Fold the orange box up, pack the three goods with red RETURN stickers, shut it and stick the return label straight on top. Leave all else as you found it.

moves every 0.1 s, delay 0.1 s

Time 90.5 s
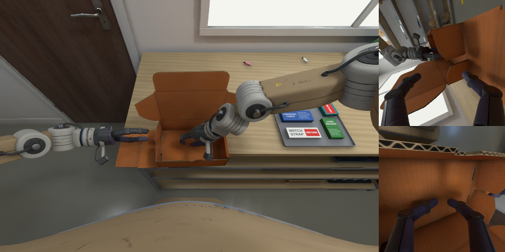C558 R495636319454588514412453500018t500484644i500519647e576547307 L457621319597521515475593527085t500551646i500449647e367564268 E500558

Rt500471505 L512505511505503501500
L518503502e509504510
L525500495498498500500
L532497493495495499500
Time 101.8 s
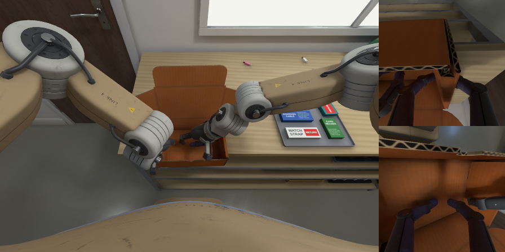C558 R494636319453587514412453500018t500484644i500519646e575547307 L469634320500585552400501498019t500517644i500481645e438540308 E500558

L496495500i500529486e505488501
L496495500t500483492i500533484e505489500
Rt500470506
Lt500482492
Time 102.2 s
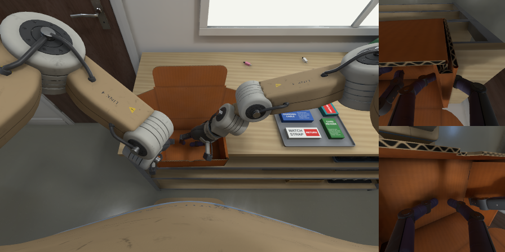C558 R494636318453587514412453500018t500484645i500519646e575547307 L468634320499585552400501498014t500515644i500484645e440537308 E500558

Lt500482492i500527486
Lt500482492i500522489
hold
Rt500470505 L500498500502500500500t500483492
L500501501505500500500t500484493i500521489
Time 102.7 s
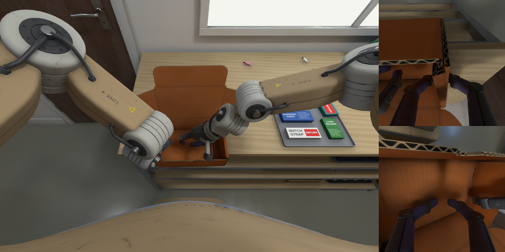C558 R494636318453587514412453500018t500484645i500519646e575547307 L468633320499585552400500498003t500512644i500492644e440537308 E500558

L500505502509500500500t500485493
L500509504512500501500t500489495i500516493
L500513505510500501500t500496498i500505498
L500515505508500500500t500500501i500500501
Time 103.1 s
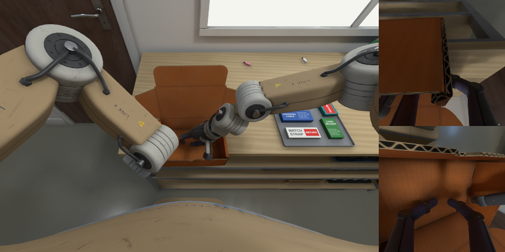C558 R494636319453587514412453499019t500483645i500519646e575547308 L468634321499578562400500498003t500512644i500492643e447542307 E500558

L500514503505500499500t500499500
L500509500502500500500t500503502i500495503
L499508499502499500500t500499500i500500501
Rt500471505 L499508500t500497499i500503499
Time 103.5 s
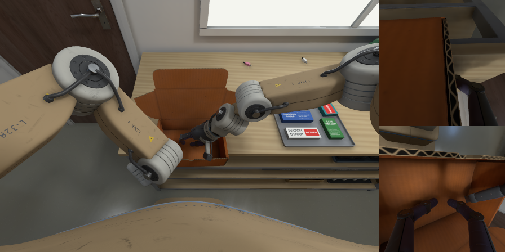C558 R494636319453587514412453499019t500484644i500519646e575547307 L468638322499574567400500498008t500515645i500490645e450547304 E500558

L499508500503500500500t500498499i500502499
Lt500496499i500504499
Lt500490496i500512495
L498506499501499500500t500484493i500520490
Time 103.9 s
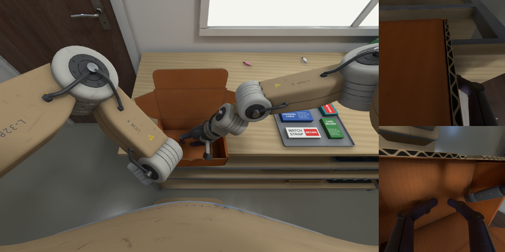C558 R494636319453587514412453500018t500484644i500519646e575547307 L468638322499575567400500498008t500515645i500491645e449547304 E500558

L498501497497499500500t500483492i500521489
L498496495494499500500t500483492
L499493494493500500500i500521489
L500492494494500499500t500484493i500522488
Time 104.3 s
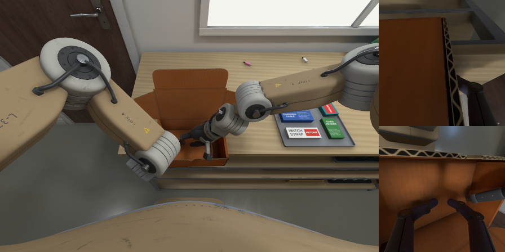C558 R494636318453587513412453500018t500484644i500519646e575547307 L468638321498579562400500497003t500512645i500492645e446544305 E500558

L500493496497500499500i500523487
Rt500470506 L501494497
hold
hold
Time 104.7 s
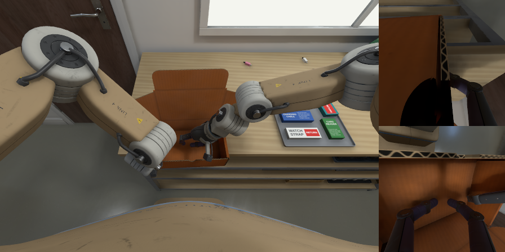C558 R494636318453587513412453500018t500484644i500519646e575547307 L468637320499582557400500497003t500512646i500492645e443542307 E500558

R503508500 L501495498
R504506501 L502495499499500500500
R509504504t500470506 L506495503497501500500
R515503509e509497499 L512495507495501500500
R521504514501501499500e513498498 L517495513493500500500
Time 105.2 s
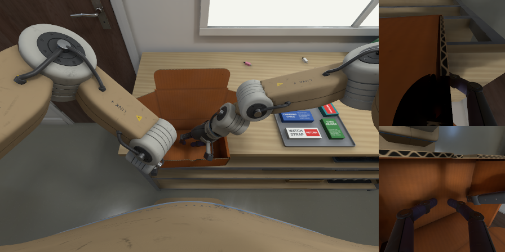C558 R495635319453587513412453500020t500482645i500519646e576546307 L469637321499583556400500498003t500512646i500492645e442540307 E500558

R526505517e516499497 L521495517491501500500
R528506517500501499500t500475504e518500496 L524495520490501500500
R529506519500502499500t500476504e517499496 L525495522489501500500
R529506519t500477504e514501496 L526495521489501499500
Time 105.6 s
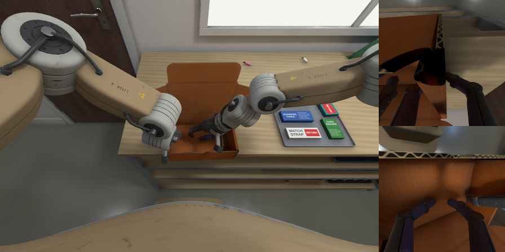C558 R504635325453587514412453501022t500480646i500519646e583544305 L478636328499589545400500499003t500512646i500492645e441537307 E500558

R528507519t500478504e514502495 L525495520490502499500
R525508516500501499500e510502496 L522496517491502499500e511508497
R520510512t500479504e506503497 L517498512493501499500e509513497
R512511506501501499500t500480504e502506498 L509498506496500499500e506510498
